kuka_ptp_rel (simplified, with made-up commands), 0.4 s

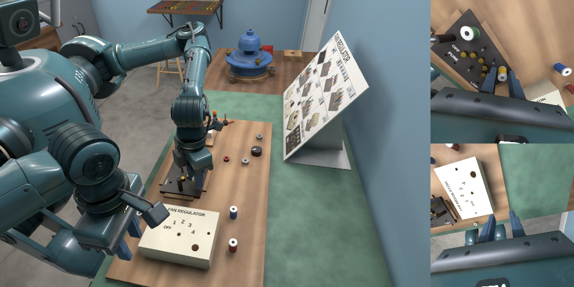R joints 126 60 -109 122 -69 91 -121, 362 -240 142, 0 0 -100, 0 -100 0, 30. L joints 103 15 -102 99 102 -79 -56, 409 -4 48, -1 -2 -100, 68 -73 1, 26. Torso joints 243. Base. Camera 560 -424 548, -17 74 -65, 98 20 -3

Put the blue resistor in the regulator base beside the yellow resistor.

R: PTP_REL {A1 -0.52, A2 -3.98, A3 0.30, A4 -3.02, A5 0.81, A6 -0.90, A7 4.37}
L: PTP_REL {A1 2.33, A2 0.32, A3 1.36, A4 -0.27, A5 2.54, A6 -1.83, A7 -0.65}
L: GRIP(30.1)
SET_torso({t1 1.6})
